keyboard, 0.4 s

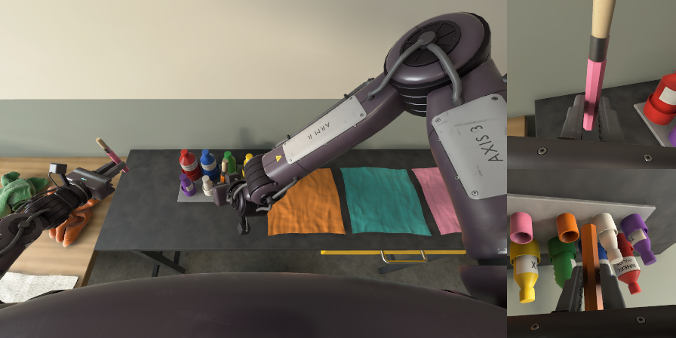R -84 583 315, -39 72 57, -91 -20 -37, 18. L -419 573 380, 32 34 88, 94 0 -34, 15. Base. Head 0 57. Camera 1568, 0 84 54, 100 0 0

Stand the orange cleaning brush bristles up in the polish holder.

R> d4 f2 w30 i10 q10 l5 x5 L> x6
